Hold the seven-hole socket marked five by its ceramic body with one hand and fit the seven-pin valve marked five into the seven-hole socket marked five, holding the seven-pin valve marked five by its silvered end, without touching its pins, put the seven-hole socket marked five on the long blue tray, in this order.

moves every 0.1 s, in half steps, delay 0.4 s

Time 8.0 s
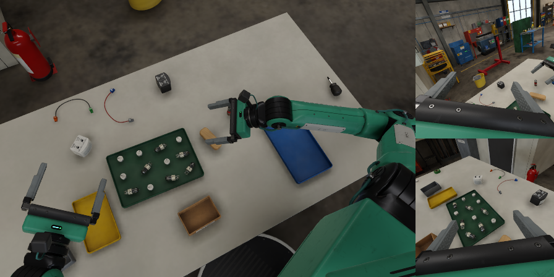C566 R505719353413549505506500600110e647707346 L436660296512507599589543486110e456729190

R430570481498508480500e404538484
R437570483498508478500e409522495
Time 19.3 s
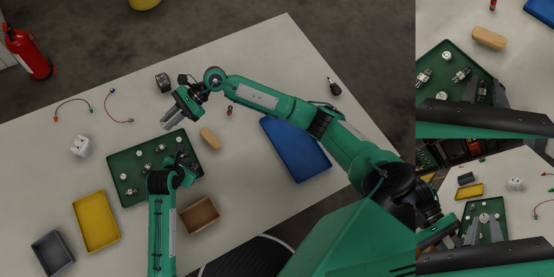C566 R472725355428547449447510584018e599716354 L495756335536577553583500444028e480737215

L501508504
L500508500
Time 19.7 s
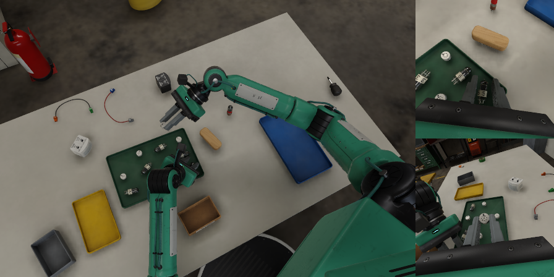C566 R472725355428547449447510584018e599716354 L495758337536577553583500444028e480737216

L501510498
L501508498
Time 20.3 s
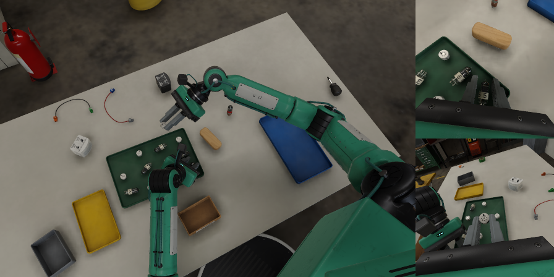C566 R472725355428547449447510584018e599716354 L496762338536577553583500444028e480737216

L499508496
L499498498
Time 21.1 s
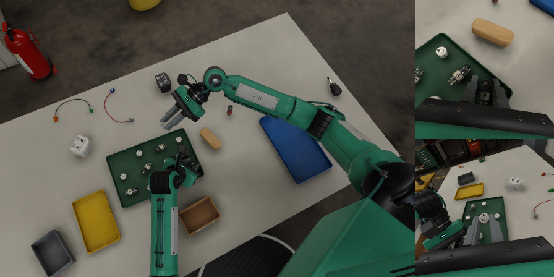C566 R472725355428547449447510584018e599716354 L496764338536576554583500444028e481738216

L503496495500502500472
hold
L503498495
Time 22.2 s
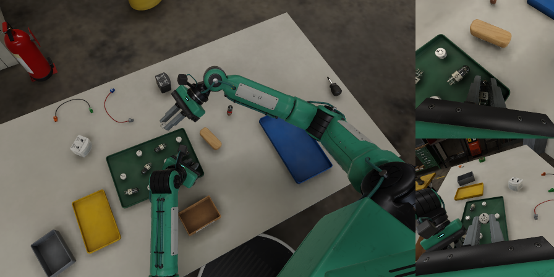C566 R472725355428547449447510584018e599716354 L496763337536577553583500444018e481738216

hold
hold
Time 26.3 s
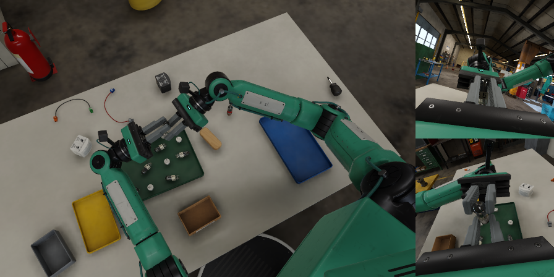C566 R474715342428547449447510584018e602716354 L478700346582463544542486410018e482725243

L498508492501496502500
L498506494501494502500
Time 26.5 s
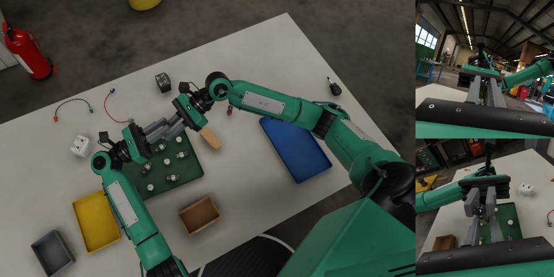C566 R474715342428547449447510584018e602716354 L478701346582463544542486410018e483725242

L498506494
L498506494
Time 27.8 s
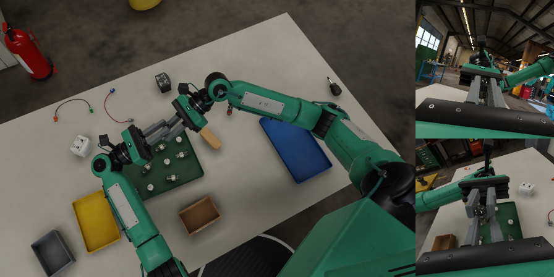C566 R474716341428548449446510584018e602716354 L477703346581463546544487411018e483726241

hold
hold
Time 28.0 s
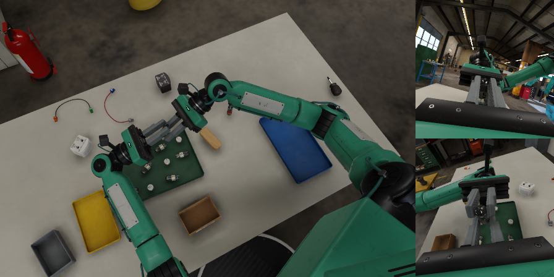C566 R474716341429548449446510584018e602716354 L477703346581463546544487411018e483726241

L495518491
R502488499 L495522491
L495522491
L495520491
L495522489499500502500
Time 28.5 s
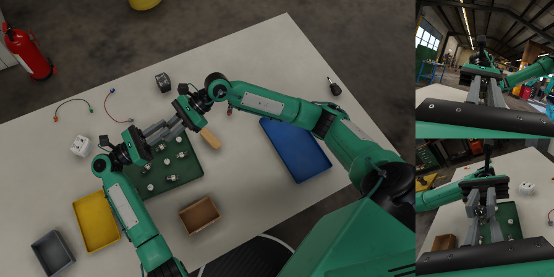C566 R474716341429548449446510584018e602716354 L477703345581463546544487411018e483726241

L493522490
L493522491
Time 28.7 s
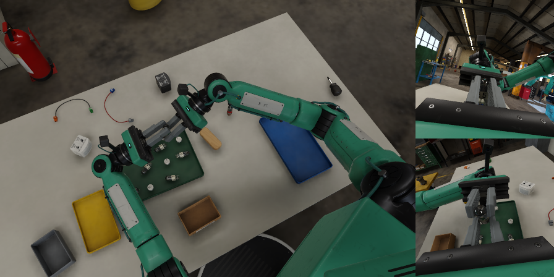C566 R474717341429548449446510584018e602716354 L477704345581463545544487411018e483726241

L493522491
hold
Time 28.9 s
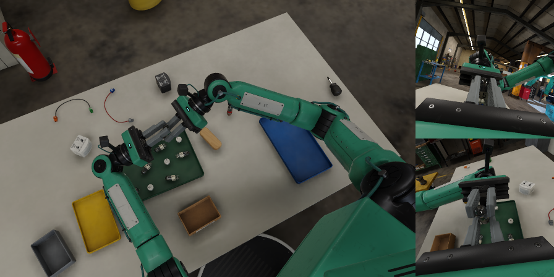C566 R474717341429548449446510584018e602716354 L477704345581462545544488411018e483726241

hold
hold
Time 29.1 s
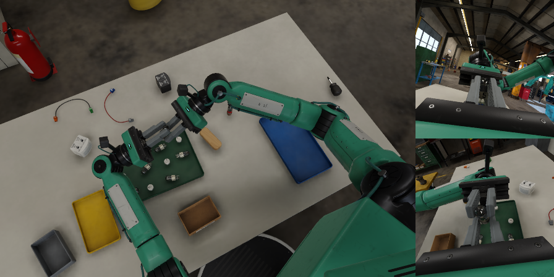C566 R474717341429548449446510584018e602716354 L477705345581462545544488411018e483726241

L495522491
L493526490
hold
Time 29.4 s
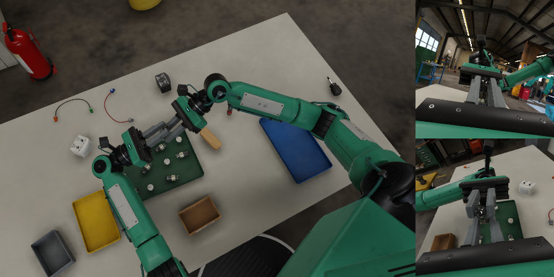C566 R474717341429549449447510584018e602716354 L477705345581462545544488411018e483726241

L493524490
L493524490
L493526490
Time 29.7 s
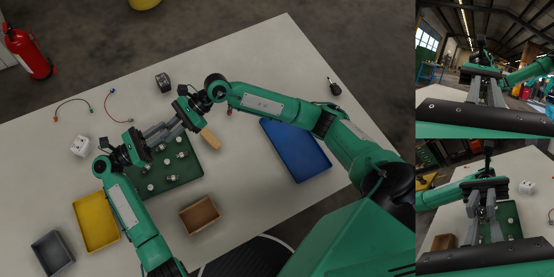C566 R474717341429549449446510584018e602716354 L477705345581462545544488411018e483726241

L493526490
L493526490
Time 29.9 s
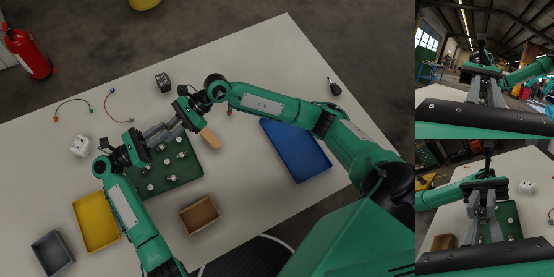C566 R474717341429549449447510584018e602716354 L477706345581462545544488411018e483726241

hold
hold
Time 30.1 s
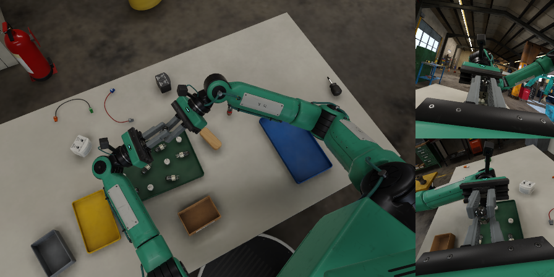C566 R474718341429549449447510584018e602716354 L477706345581461545544488411018e483726241

hold
L496514493
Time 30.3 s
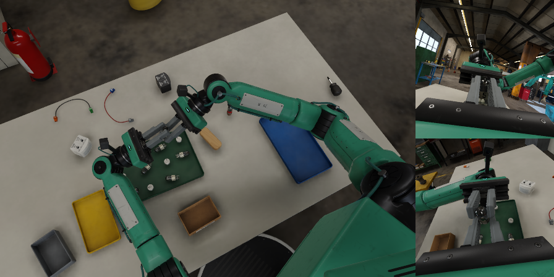C566 R474718341429549449447510584018e602716354 L477706345581461545544488411018e483726241

L499506496
L501498498
L502492499
L502490499
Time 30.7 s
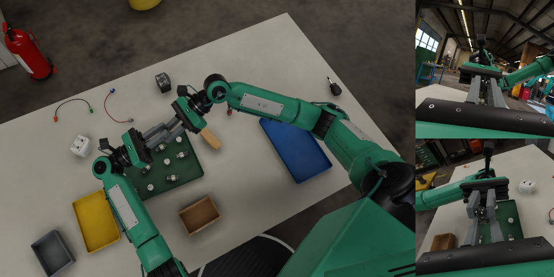C566 R474718341429549449447510584018e602716354 L477706345581461545544488411018e483726241

L502488501
L502486501
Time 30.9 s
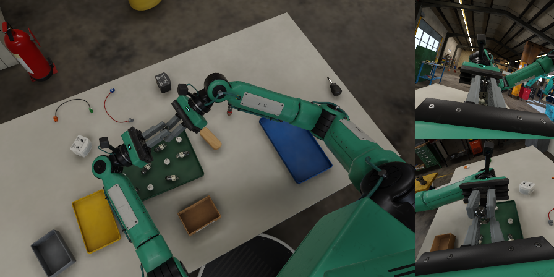C566 R474717341429548449446510584018e602716354 L477705345581462545544488411018e483726241

L504486501
hold
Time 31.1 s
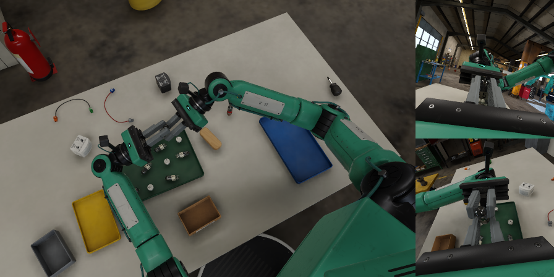C566 R474715342428547449446510584018e602716355 L477704345581463545544488411018e483726241

hold
hold
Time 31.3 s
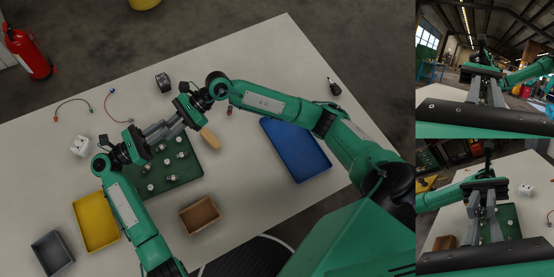C566 R474714342428546449446510584018e602716355 L477703346582464545544487411018e483726242

L501498498499500498513
L499500496499500498523
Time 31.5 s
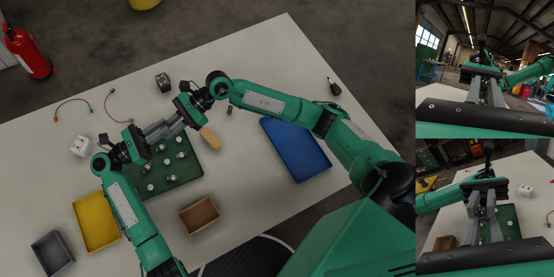C566 R474714342428546449446509584018e602715355 L477702346582464546544487411018e483726242

L496500495
L491500490
R504502499501508498500 L474502481
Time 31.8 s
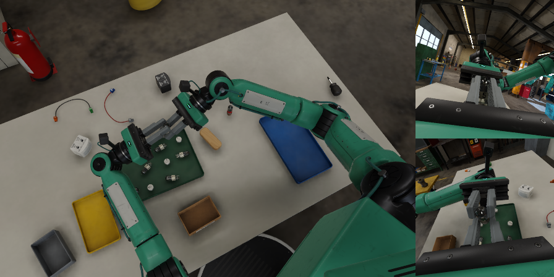C566 R474714342428546449446509584018e602715355 L477702346582464546544487411018e483726242

R509504504500518494500 L457502475
R527510509502526491500 L467500480
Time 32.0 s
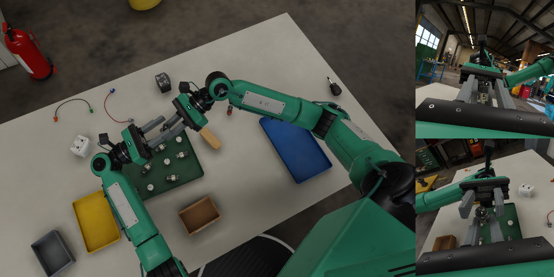C566 R474715342428546449447510584018e602716355 L477703346581464546544486411041e483726242

R548516515504532491500 L487498489
R573524523504536491500 L496498493
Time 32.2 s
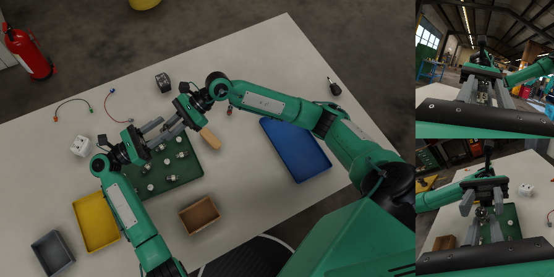C566 R474715342428547449447510584018e602716354 L476703345581464546544486411041e483726241

R589528526502536491500 L494496493
R595532527502532491500e607480480 L492498494
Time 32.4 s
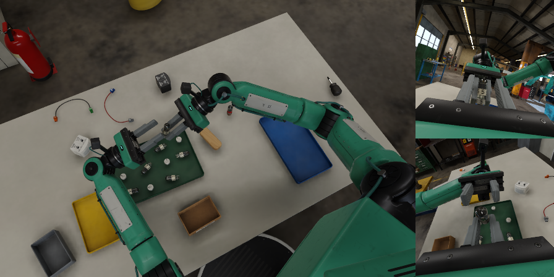C566 R475716343425549455454511588018e604715355 L471703343581464546544486411041e480726240

R598534528502530491500e604474476 L491500492
R598534528502528491500 L491500492
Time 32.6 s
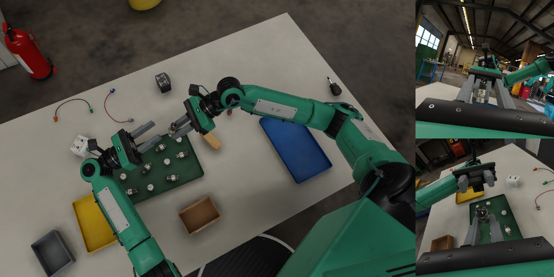C566 R482718345422552466467511594018e612715354 L470703342581464546544486411041e479725240

R600536528502526491500 L491498492
R599536526502524491500 L492498494
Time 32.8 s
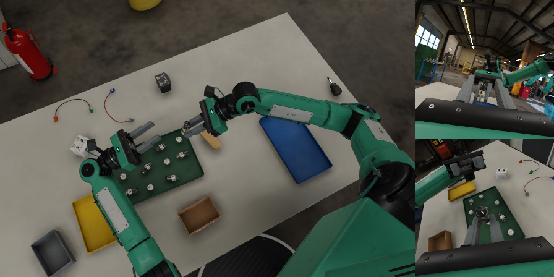C566 R492721348420555477480512597018e624713353 L469703342581464546544487411041e479725240

R601536527502524491500 L491498492
R600536528502526493500 L493498491
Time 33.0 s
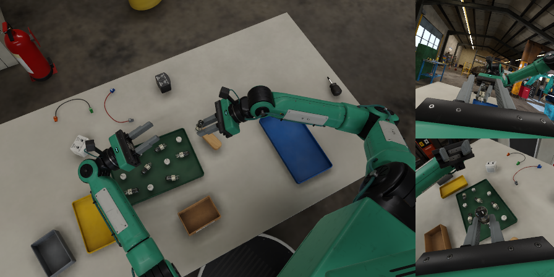C566 R502725352419557486491512599018e635710351 L468704341581464546544487411041e478725240

R600538528504526493500 L493498491
R599540526504526491500 L492498494
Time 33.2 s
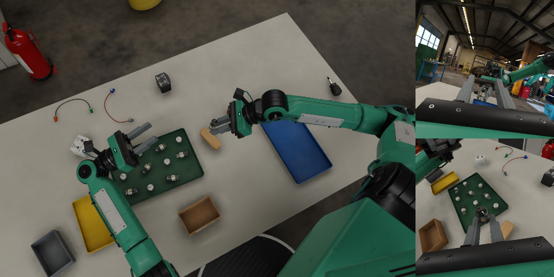C566 R513729355420560493500511599018e647705348 L467703341581464546544486411041e478725239

R599540526502526491500 L492498494
R600542528502528491500 L491498492
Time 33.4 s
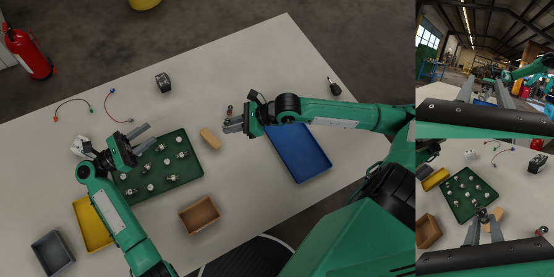C566 R524733358422562501510511599018e657698345 L467704340581464546544486411041e477725239

R601544527502530491500 L491498492
R600548528504532491500 L491498492
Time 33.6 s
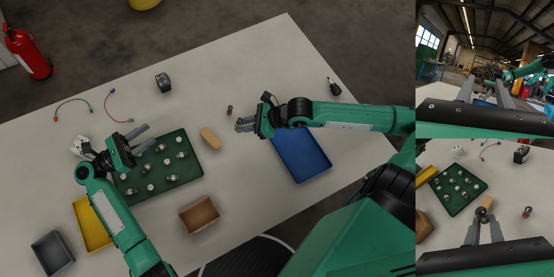C566 R535738361424564509519509598018e666691341 L466704340581464546544486411041e477725239

R598552528503534489500 L491500492
R584552524503538489500e511554401 L491500492
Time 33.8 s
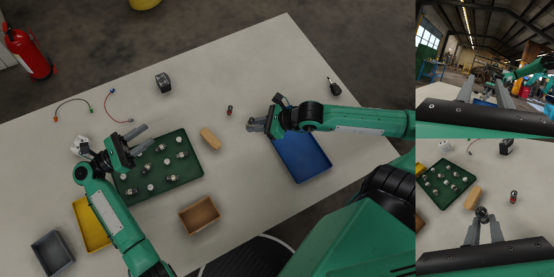C566 R545742364427566516529509595018e673688335 L465704339581464546544487411041e476724239

R563548517503538489500e494566408 L492500494
R541536511502530491500e481568426 L494498495
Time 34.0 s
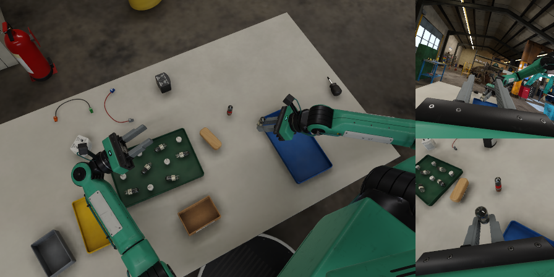C566 R556747367431568524539507592018e678688326 L464704339581464546544487411041e475724239

R520524505500522494500e477556450 L496498495
R507512502501512496500
